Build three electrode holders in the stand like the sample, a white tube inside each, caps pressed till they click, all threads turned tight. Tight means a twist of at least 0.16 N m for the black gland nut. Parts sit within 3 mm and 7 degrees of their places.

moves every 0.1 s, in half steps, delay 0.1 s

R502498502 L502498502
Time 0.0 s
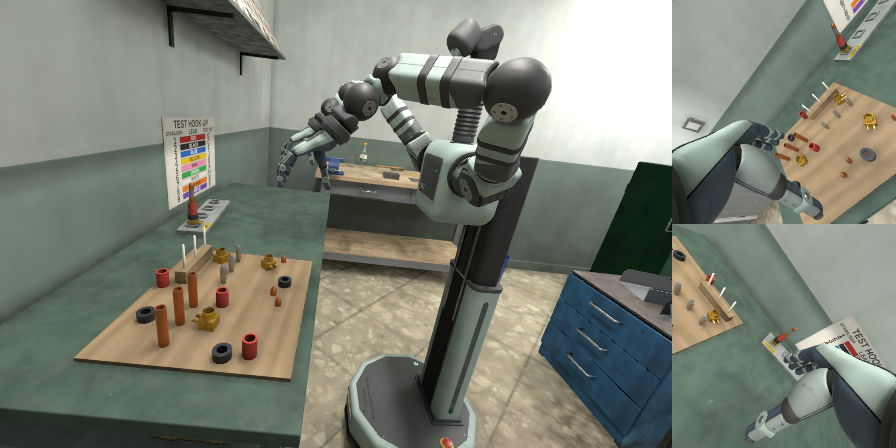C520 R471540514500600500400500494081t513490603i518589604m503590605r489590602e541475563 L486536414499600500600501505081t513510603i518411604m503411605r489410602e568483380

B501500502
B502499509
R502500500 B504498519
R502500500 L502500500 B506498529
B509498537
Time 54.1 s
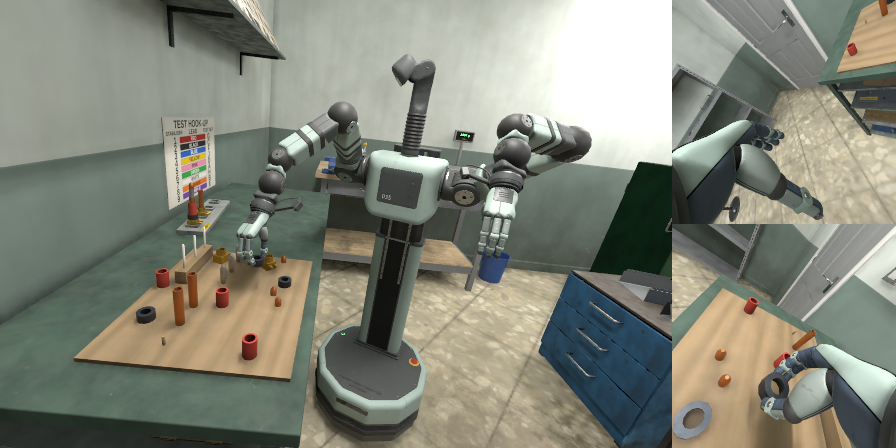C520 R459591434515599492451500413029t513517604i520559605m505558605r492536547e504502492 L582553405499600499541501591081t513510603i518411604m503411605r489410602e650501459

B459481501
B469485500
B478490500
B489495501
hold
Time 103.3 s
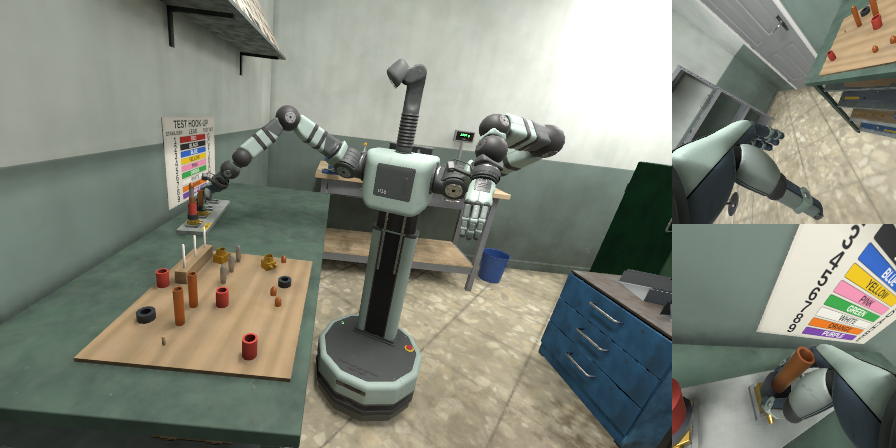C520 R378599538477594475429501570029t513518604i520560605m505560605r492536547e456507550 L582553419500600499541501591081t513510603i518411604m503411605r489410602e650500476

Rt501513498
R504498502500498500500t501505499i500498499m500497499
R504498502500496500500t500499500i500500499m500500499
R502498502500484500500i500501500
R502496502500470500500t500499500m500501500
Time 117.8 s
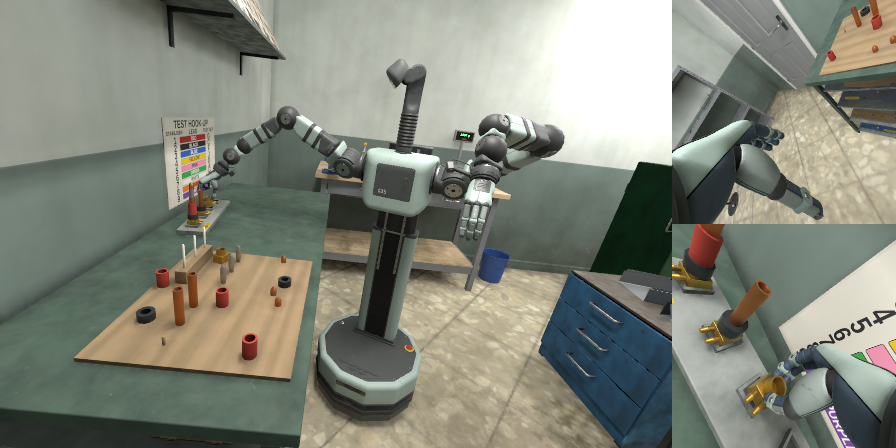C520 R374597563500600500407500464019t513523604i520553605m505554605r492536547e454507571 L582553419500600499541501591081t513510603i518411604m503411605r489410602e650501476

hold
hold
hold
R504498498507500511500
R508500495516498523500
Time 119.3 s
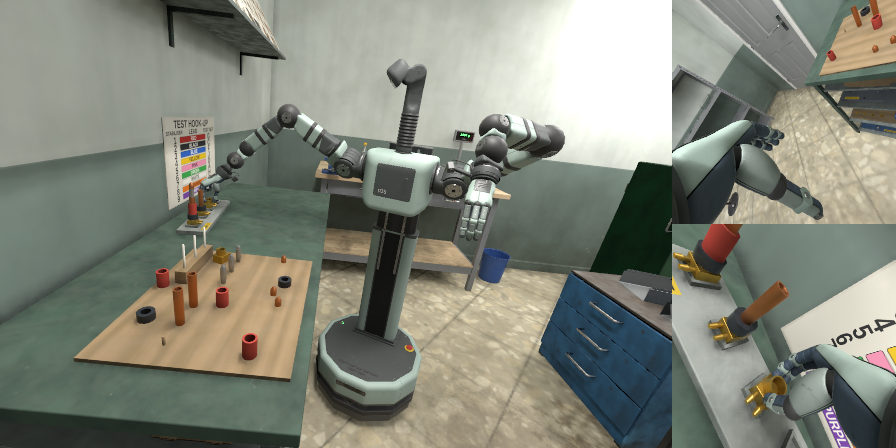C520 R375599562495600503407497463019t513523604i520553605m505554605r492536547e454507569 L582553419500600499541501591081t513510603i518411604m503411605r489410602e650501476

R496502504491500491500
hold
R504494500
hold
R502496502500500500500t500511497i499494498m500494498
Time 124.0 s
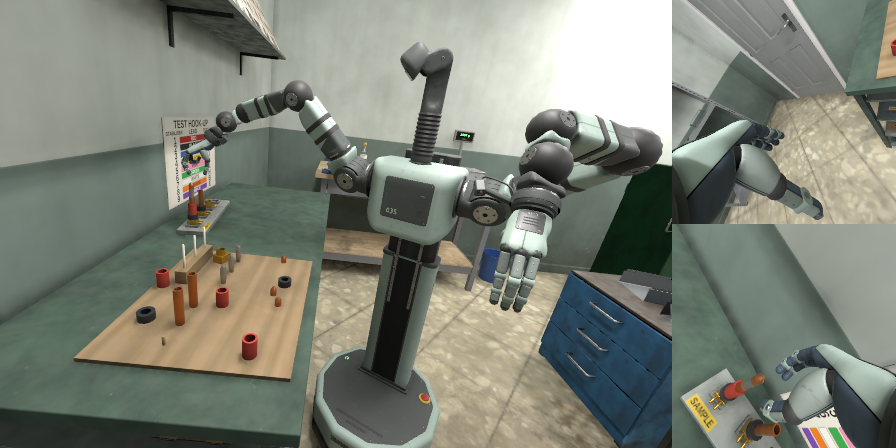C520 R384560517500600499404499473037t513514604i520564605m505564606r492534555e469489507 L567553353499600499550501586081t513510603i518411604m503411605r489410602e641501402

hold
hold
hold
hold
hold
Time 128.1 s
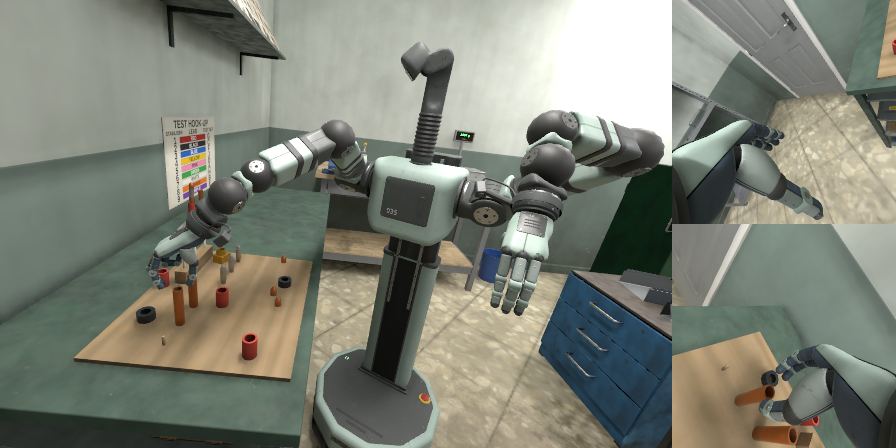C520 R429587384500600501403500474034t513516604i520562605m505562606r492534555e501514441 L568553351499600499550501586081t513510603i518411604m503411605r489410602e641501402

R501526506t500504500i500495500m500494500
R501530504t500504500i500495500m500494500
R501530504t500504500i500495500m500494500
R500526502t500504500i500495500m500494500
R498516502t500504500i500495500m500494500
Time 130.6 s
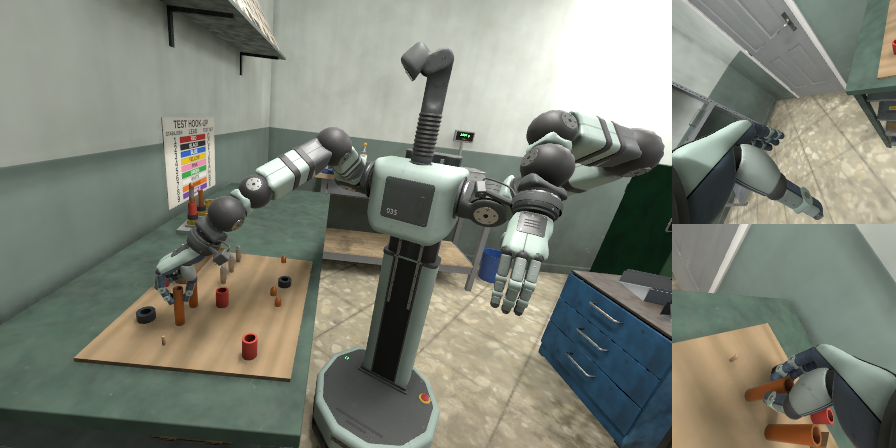C520 R429595385501600501403501475012t514524604i520548605m505548605r491535547e500517440 L567553351499600499550501586081t513510603i518411604m503411605r489410602e641501402

R501472504
R501464504t500511497i499495498
R499458506t500512497m500493497
R497444515t500513497i499494498
R493426528500502500500
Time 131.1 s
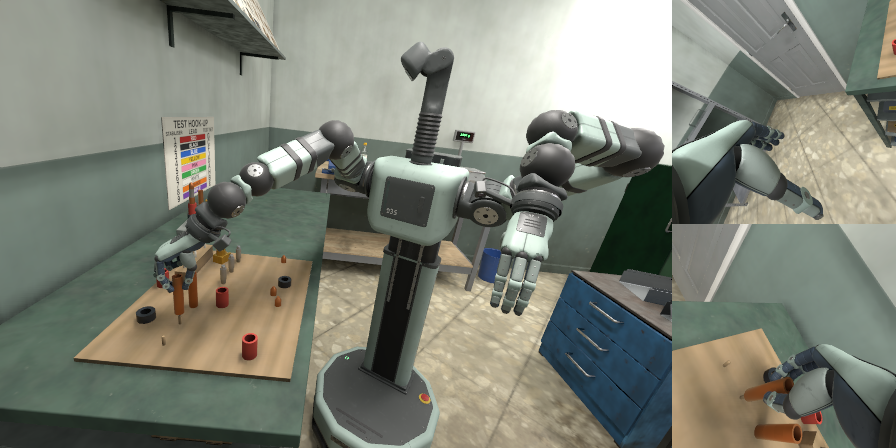C520 R428584387501600501403501475011t513524605i521548605m505548605r491536547e501512442 L567553351499600499550501586081t513510603i518411604m503411605r489410602e641501402

R486416547
R482418566500502500500
R475436586500504500500
R469460599500504500500e505460530
R467480606500504500500
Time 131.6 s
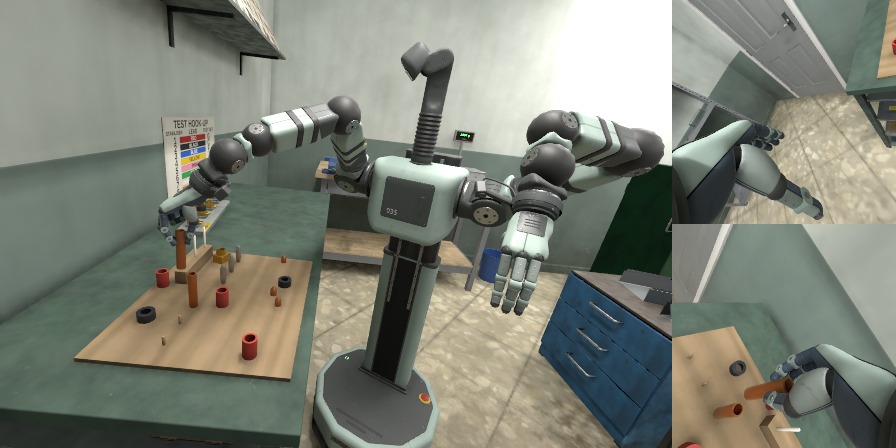C520 R422568407500600500403500477011t513524605i521548605m505548605r491536547e504498451 L568553352499600499550501586081t513510603i518411604m503411605r489410602e641501402

R467488606500506500500
R467490608
R467490610500504500500
R467490610500506500500
R467492610
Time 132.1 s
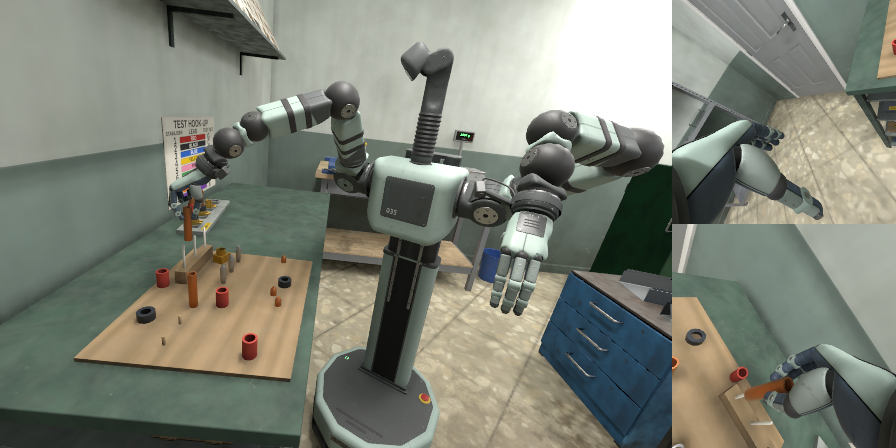C520 R414566432500600500402500482011t513524605i521548605m505548605r491536547e501490460 L567553352499600499550501586081t513510603i518411604m503411605r489410602e641501402

R469494607502504500500
R469494607502504500500
R469494607500506500500
R467494608
R469494607500504500500e463492539
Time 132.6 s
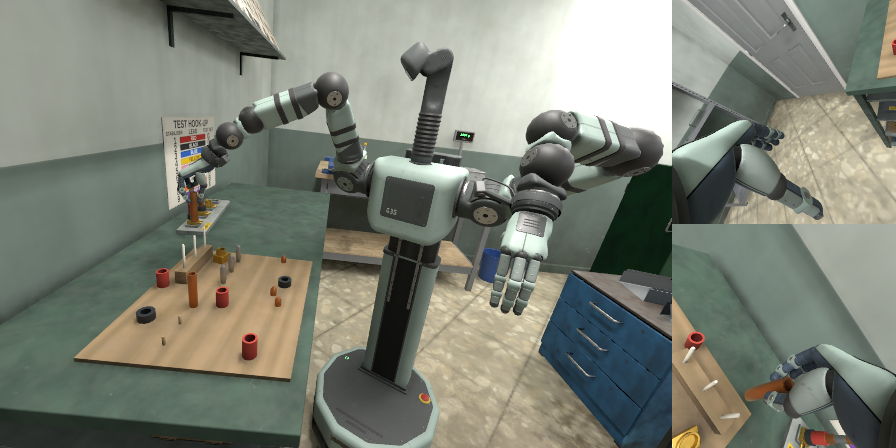C520 R405565463501600500401501486011t513524605i521548605m505548605r491536547e493485471 L567553352499600499550501586081t513510603i518411604m503411605r489410602e641501402

R467494610500506500500
R469494609
R469494607500504500500
R469494607500504502500
R469494605500506502500
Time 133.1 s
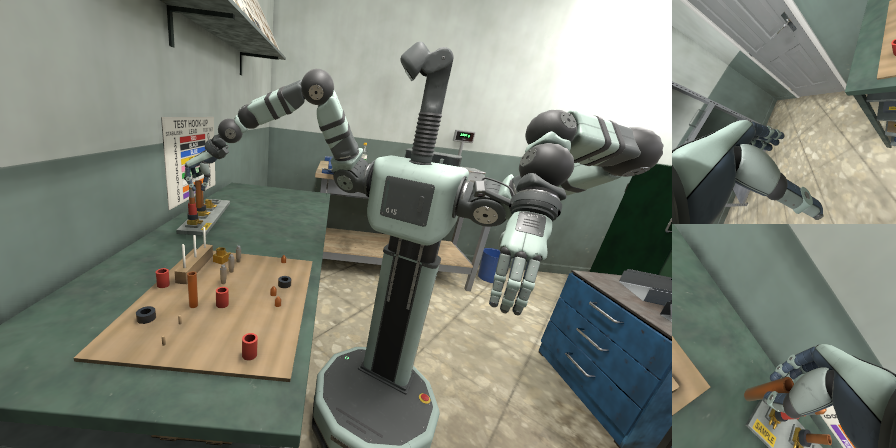C520 R396564491500600500401500490011t513524605i521548605m505548605r491536547e483483485 L567553352499600499550501586081t513510603i518411604m503411605r489410602e641501402

R469494607
R471494607500504500500
R471494607500504500500
R469494607500506500500e460522550
R471494607e458528546
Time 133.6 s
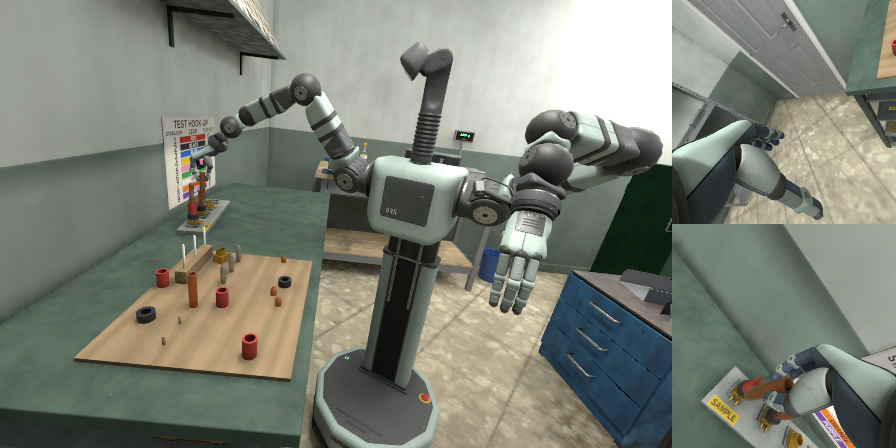C520 R388563516501600500400501494011t513524605i521548605m505548605r491536547e474486501 L567553352499600499550501586081t513510603i518411604m503411605r489410602e641501402

R471496607502504502500e458534548
R471500607500506502500e457540555
R470508603m500492496e455548555
R472526601500504500500e454556561
R474546592500504500500e458566561
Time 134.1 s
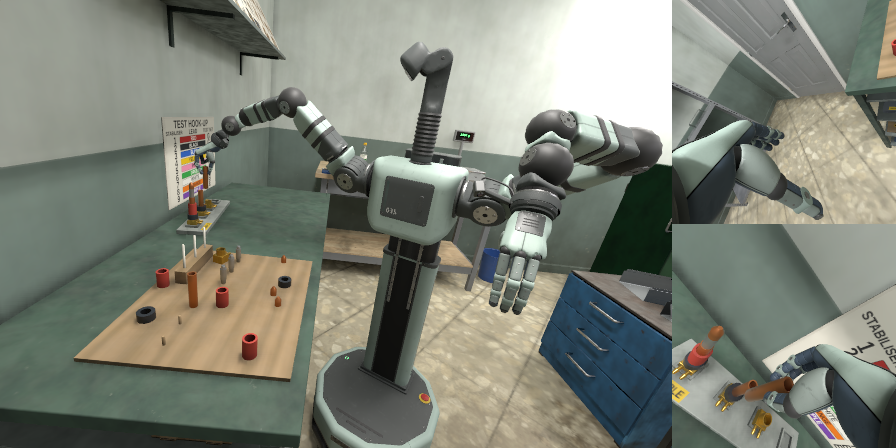C520 R380566544501600500400501498011t513524605i521548605m506548605r491536547e462497516 L567553352499600499550501586081t513510603i518411604m503411605r489410602e641500401

R476556588500504502500e461574562
R477556584500504502500e467578565
R485550560e477568549
R492544536e485552527
R499524516
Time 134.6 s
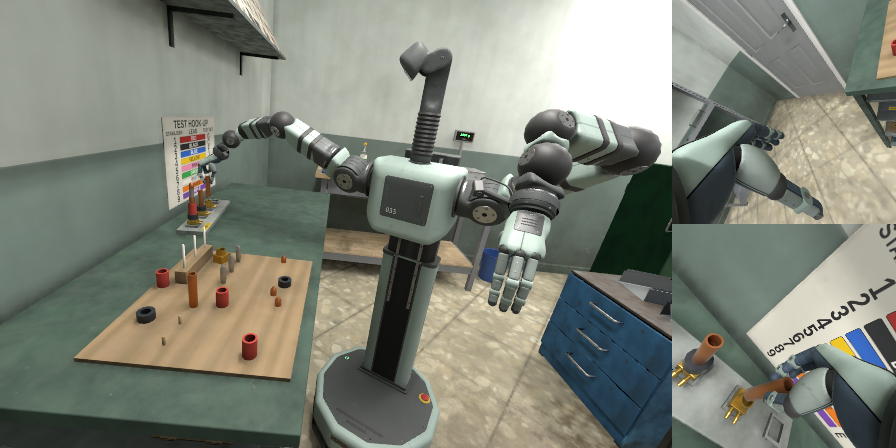C520 R374581562500600500400500500012t513524605i521548605m506548605r491536547e454515530 L567553352500600499550501586081t513510603i518411604m503411605r489410602e641501401

hold
R504496499
hold
hold
hold
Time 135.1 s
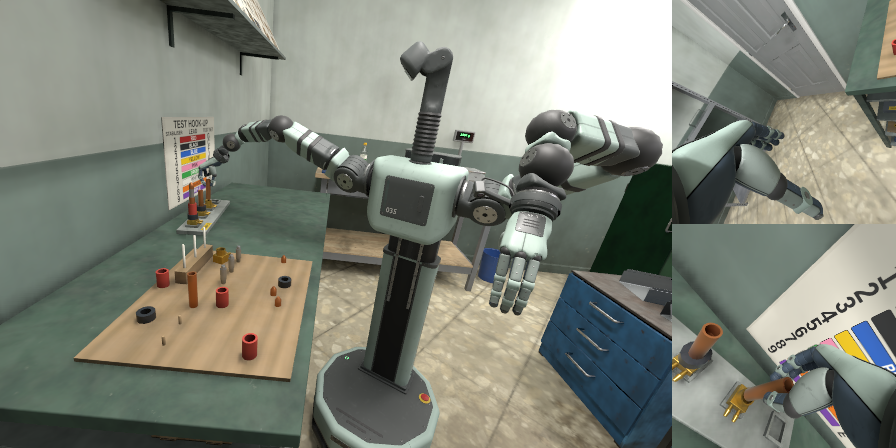C520 R374582563500600500400500500012t513524605i521548605m506548605r491536547e454516530 L567553352500600499550501586081t513510603i518411604m503411605r489410602e641501401

hold
R504494499
hold
hold
hold
R502502500506500499500
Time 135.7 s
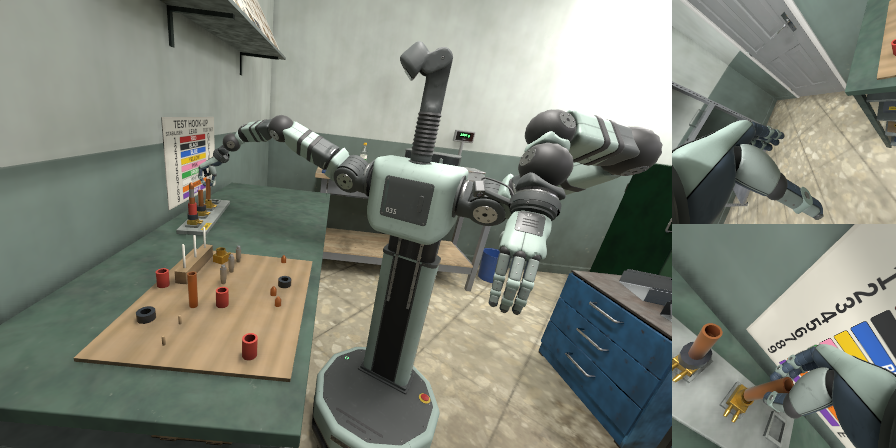C520 R374582563500600500400500500012t513524605i521548605m506548605r491536547e454516530 L567553352500600499550501586081t513510603i518411604m503411605r489410602e641501401

R502506500510500498500
R502506500t502513496i498495498
R504506499
R504508501
R504510501
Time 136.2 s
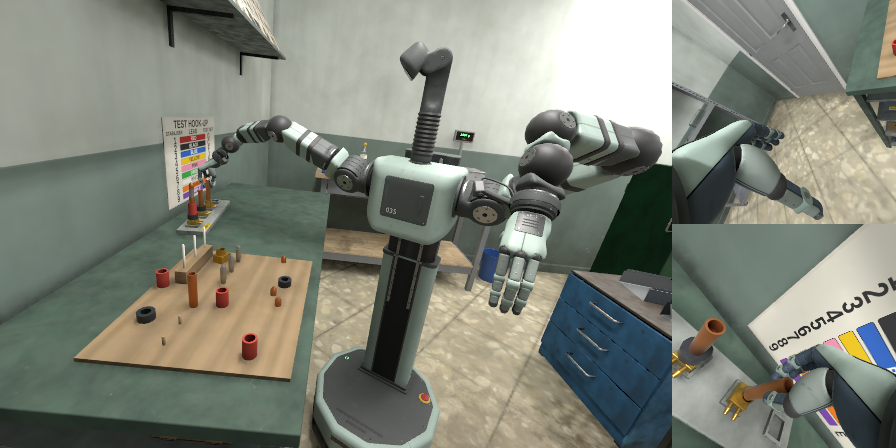C520 R374584563501600504400501500012t515524605i520548605m506548605r491536547e453517528 L567553352500600499550501586081t513510603i518411604m503411605r489410602e641501401

R502510500
R502512500
Rt499512497m499492496
hold
hold
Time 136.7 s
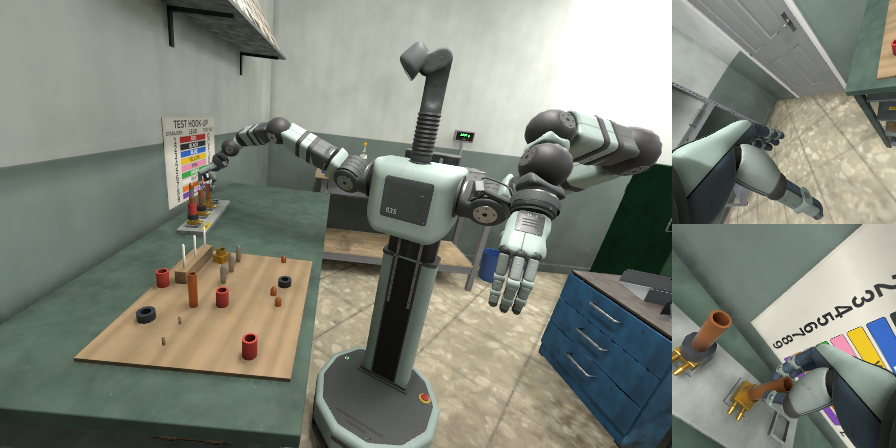C520 R374587563501600504400501500012t514524605i520548605m506548605r491536547e453518528 L567553352500600499550501586081t513510603i518411604m503411605r489410602e641501401

hold
hold
R504496499
hold
hold
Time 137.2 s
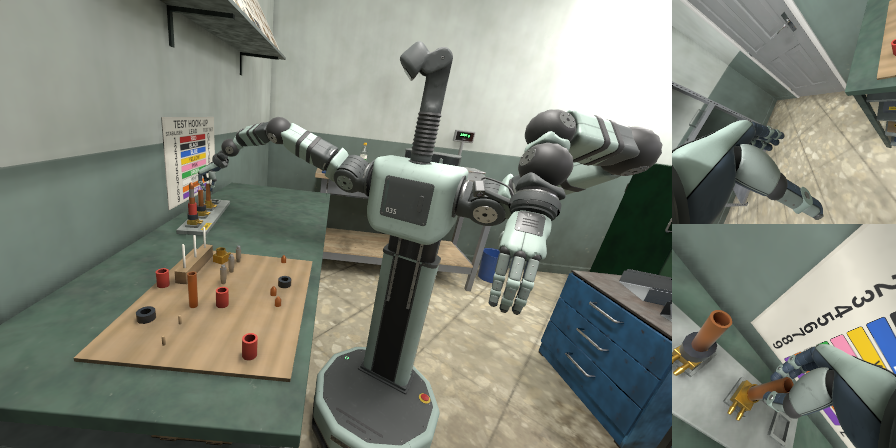C520 R374587563501600504400501500012t514524605i520548605m506548605r491536547e453518527 L567553352500600499550501586081t513510603i518411604m503411605r489410602e641501401

hold
R504502499t500507498i499498499m499496498
R504504499t500501500i500499500m500499500
Rt500499500i500501500m500501500
R502500502
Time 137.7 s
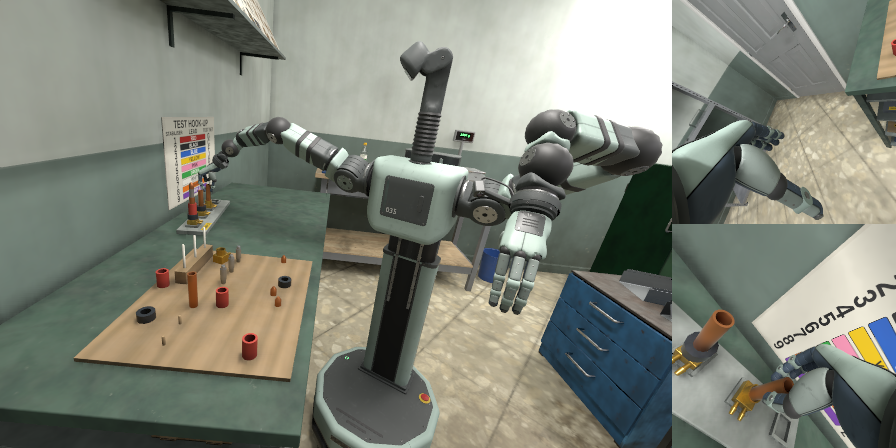C520 R374587562501600505400501500015t514522605i520549605m506549605r491536547e452518527 L567553352499600499550501586081t513510603i518411604m503411605r489410602e641501401

R502498502t500499500i500501500m500501500
R502496502t500499500i500502500m500501500
R504488501t500495500i500506500m500506500
R506478497t499493500i500510500m500512500r500499504
R508462476t499491500i500512500m500513500
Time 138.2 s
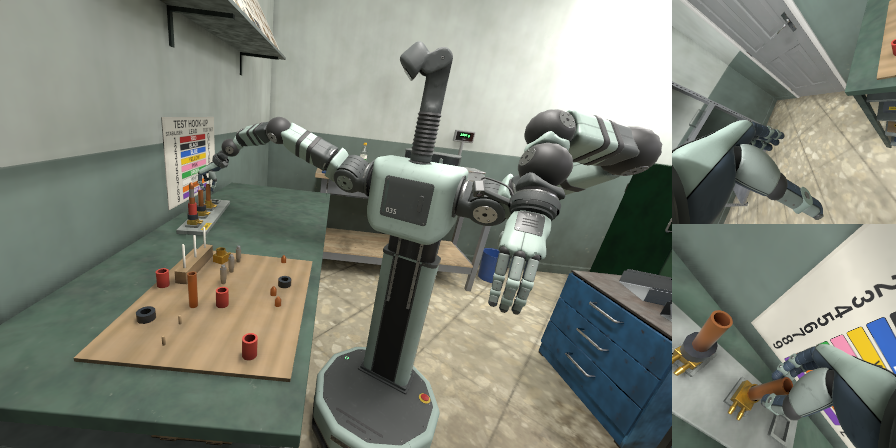C520 R374586562501600504400501500025t514518605i520555605m506555605r491535547e453517527 L567553352500600499550501586081t513510603i518411604m503411605r489410602e641500401

R514450453500496500500t499491500i500512500m500512500r501499504
R519448425498494500500t500490500i500512500m500511500r501499505
R523450406496492501500t500494500
R524452398496490501500r500500503
R526454400496490501500t500501500r500500502
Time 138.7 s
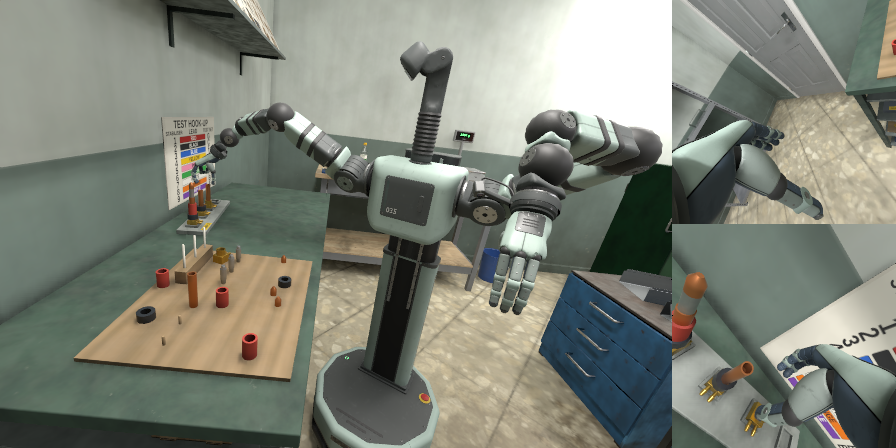C520 R378573542500600503400500495051t513507605i520570605m506571606r492534554e457504511 L567553352500600499550501586081t513510603i518411604m503411605r489410602e641500401

R526454398496492499500
R524456400496492499500
R524460398496490499500
R524468398496490499500e532480433
R526484396496490499500e530490431
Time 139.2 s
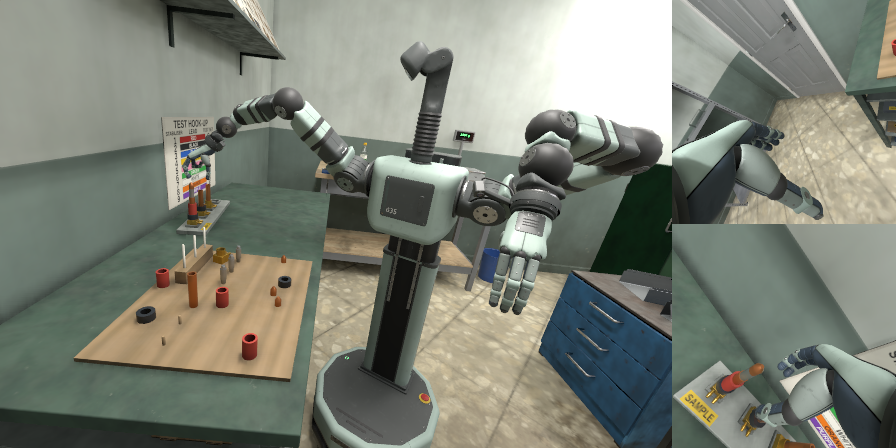C520 R385563512500600499401500485050t513508605i520571605m506571605r492534556e465495492 L567553352500600499550501586081t513510603i518411604m503411605r489410602e641500401

R525504394496490499500
R525516394496492499500
R525518394496492499500
R525520394496490499500
R525520394496490499500
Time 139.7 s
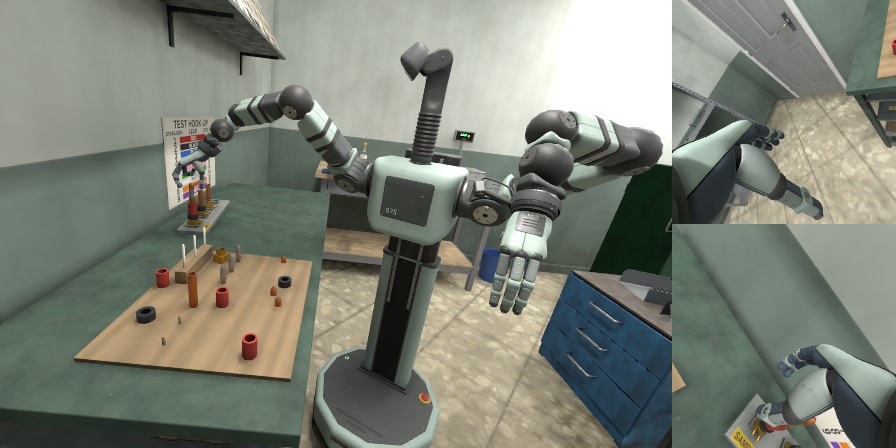C520 R391567486502600496402501478050t513508605i520571605m506571605r492534556e473495476 L567553352500600499550501586081t513510603i518411604m503411605r489410602e641501402

R523520394496490499500
R523518394496490499500
R523518394496490501500
R523520394496492501500e525522451
R525520394496492499500e524526453
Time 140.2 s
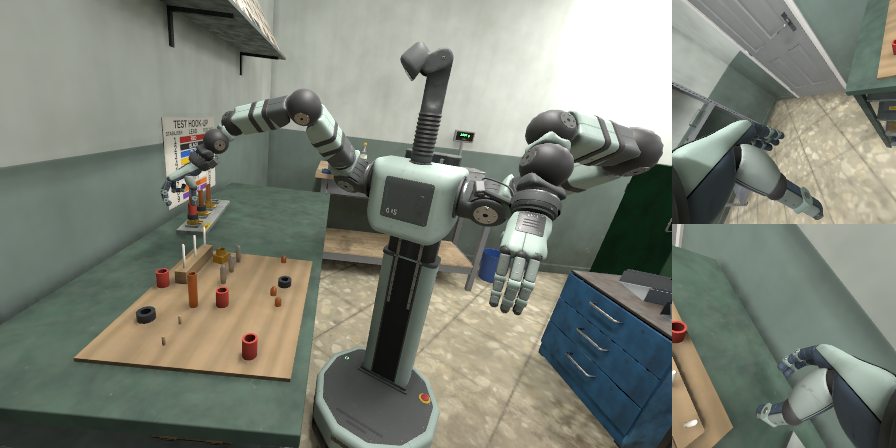C520 R397573454503600493405501469050t513508605i520571605m506571605r492534556e480498463 L567553352499600499550501586081t513510603i518411604m503411605r489410602e641501402

R525520392496490499500
R523520394496490499500
R523520394496490499500
R526522396496490499500
R524526396496490499500
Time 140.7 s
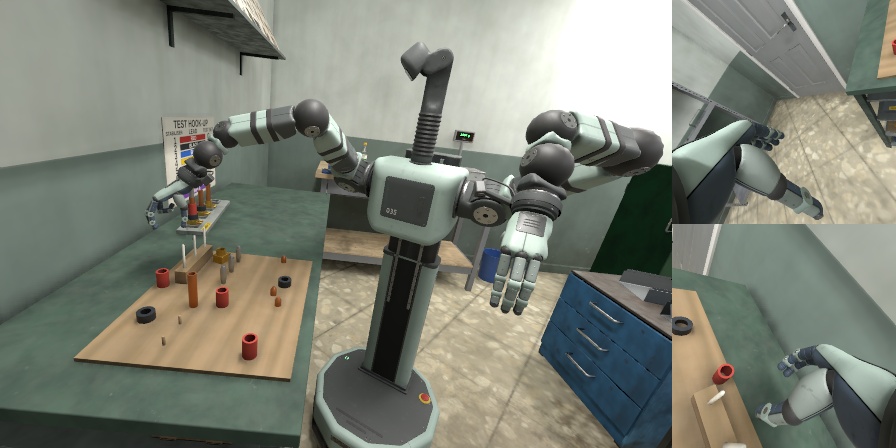C520 R403579428505599490408501461050t513508605i520571605m506571605r492534556e485505454 L567553352499600499550501586081t513510603i518411604m503411605r489410602e641501402

R522538400496492499500
R521548403496492499500
R521554405496492499500
R520554409496492499500
R520554409496492499500
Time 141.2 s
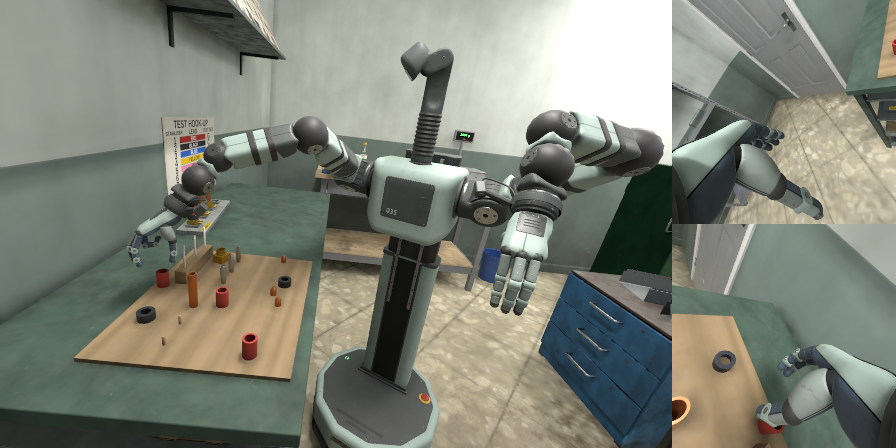C520 R408591402508599487411501454050t513508605i520571605m506571605r492534556e485516447 L567553352499600499550501586081t513510603i518411604m503411605r489410602e641501402

R518554411496492499500
R514550434496494501500
R509544462
R505528485
hold
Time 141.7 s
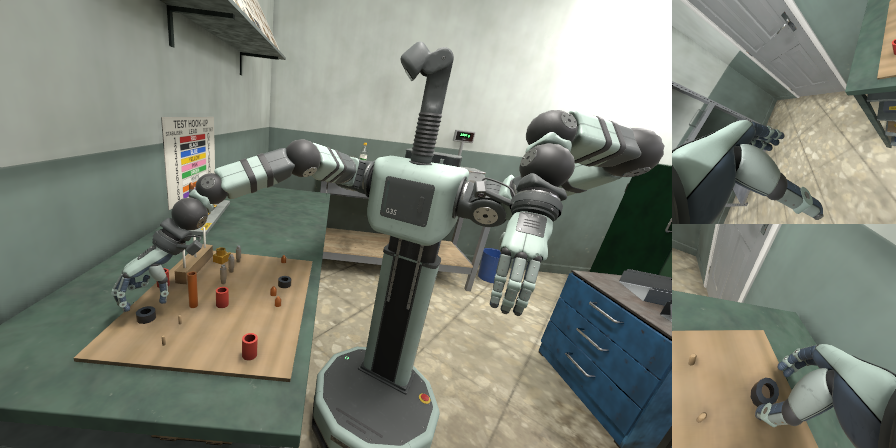C520 R411604387509599486413501451050t513508605i520571605m506571605r492534556e482528444 L567553351499600499550501586081t513510603i518411604m503411605r489410602e641501402

hold
hold
hold
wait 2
R499500504
hold
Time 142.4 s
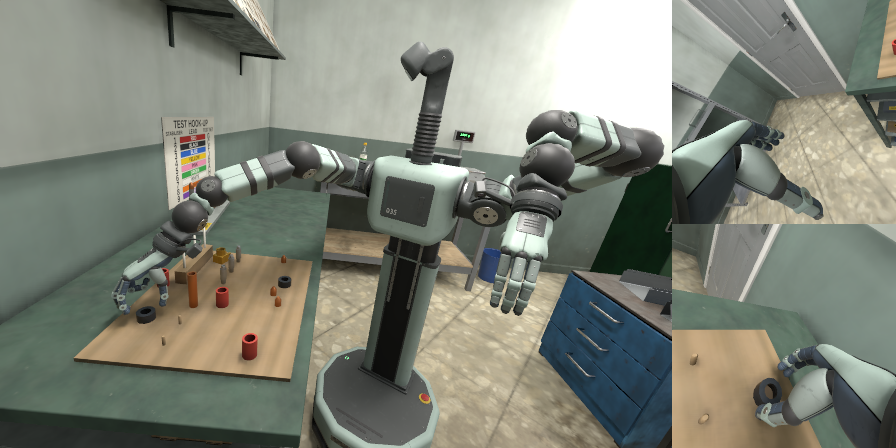C520 R411604387508599486413500451050t513508605i520571605m506571605r492534556e482528444 L567553352499600499550501586081t513510603i518411604m503411605r489410602e641501402

hold
hold
R503504504500500498500t500501500i500497500m500496500
R503510504t500503500i500495500m500495500
R501514504m500495500
R501516504i500495500m500494500
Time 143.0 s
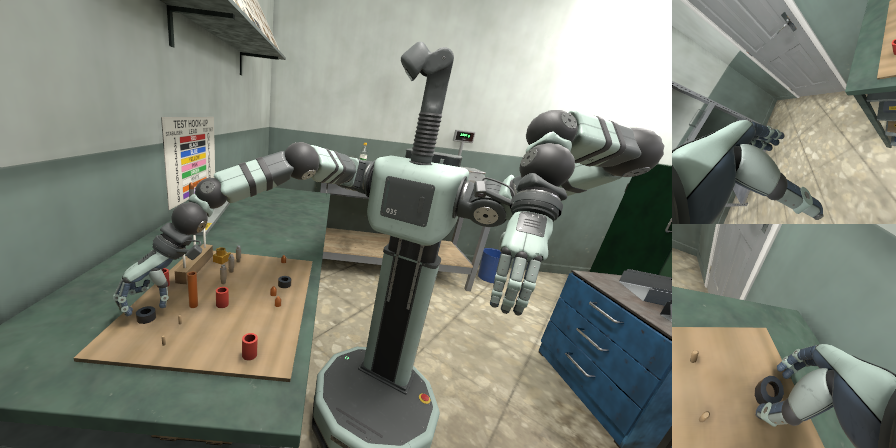C520 R411606387509599486413501451043t513510605i520566605m506566606r492534556e481529444 L567553352499600499550501586081t513510603i518411604m503411605r489410602e641501402

R501516504t500503500i500495500m500494500
R501510504i500495500m500494500
R500504502t500504500i500495500m500494500
Rt500505500i500495500m500494500
Rt500506500i500495500m500494500
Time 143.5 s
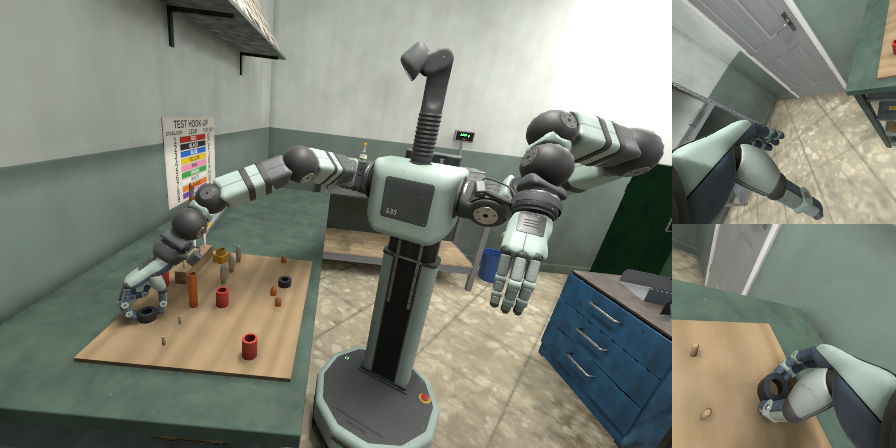C520 R411608387509599486413501451032t513514605i520559606m506558606r492534556e480531444 L567553352499600499550501586081t513510603i518411604m503411605r489410602e641501402

Rt500501500i500494500m500500499
Rt500506499i500498500m500497499
Rt500512498i499496499m499495498r500500498
Rt501516497i499495498m499493498
Rt501512497i499495498m500494498r500500497
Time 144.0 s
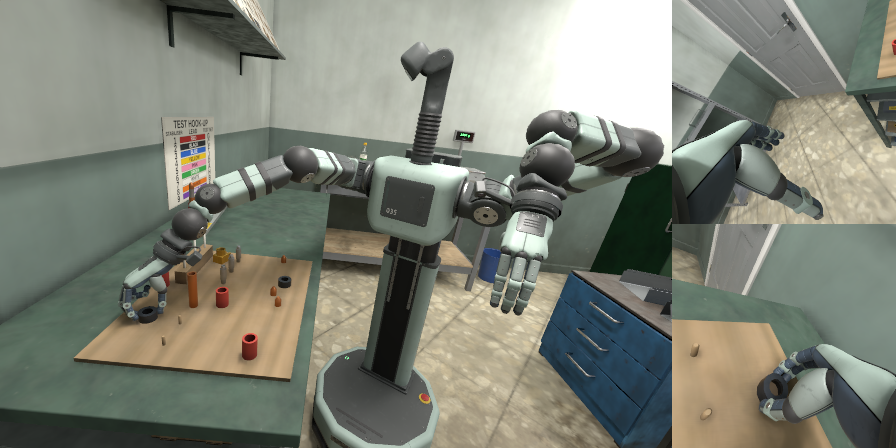C520 R411608387509599486413501451029t513516605i520558606m505557606r492534554e480531444 L567553352499600499550501586081t513510603i518411604m503411605r489410602e641501402

hold
R503492504t501511498r500500498
R503482504r500500498e502500498
R500460502
R500442502r500500498
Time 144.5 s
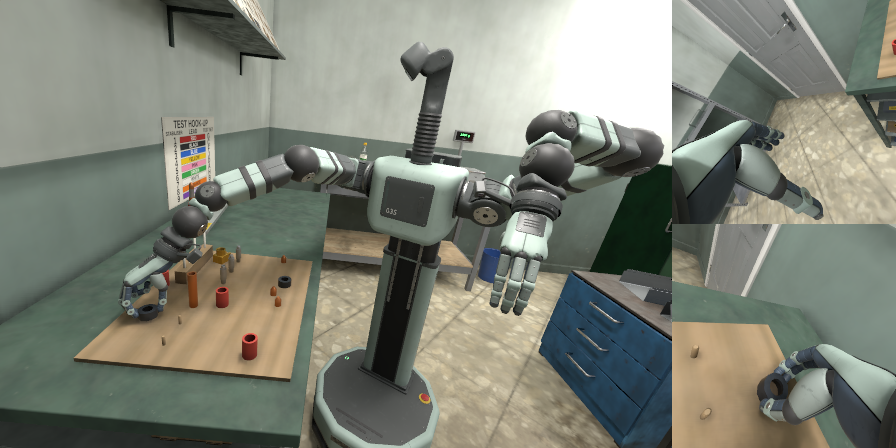C520 R411605387509599486413501451030t513515604i520558605m506557605r492534551e481529444 L567553352499600499550501586081t513510603i518411604m503411605r489410602e641501402

R503422504
R503414504t501514498i499494499m499494498r500500498
R503410504t501515497m499493497r500501498
R501412504t501516497i499493498
R501430504m500492497
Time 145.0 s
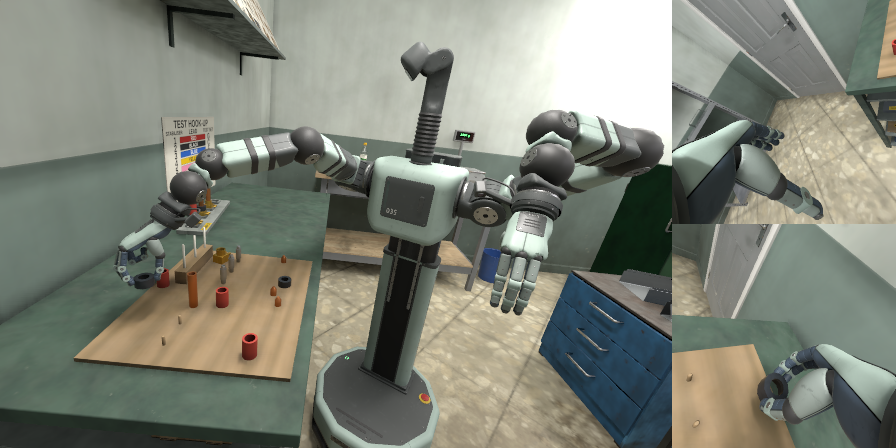C520 R411583387509599485413501451029t513516605i520558605m505557605r492535548e483517447 L567553352499600499550501586081t513510603i518411604m503411605r489410602e641501402

R501452504r500501499
R501474504m500493498
hold
hold
R502498502
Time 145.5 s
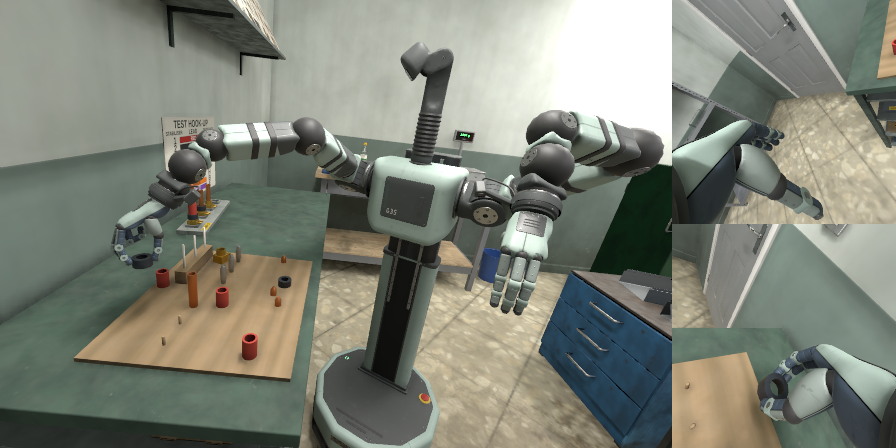C520 R411577387509599486413501451029t513516605i520558605m505557605r492536547e483514449 L567553352499600499550501586081t513510603i518411604m503411605r489410602e641501402

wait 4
R503498504
hold
hold
hold
B496498500
B486492500
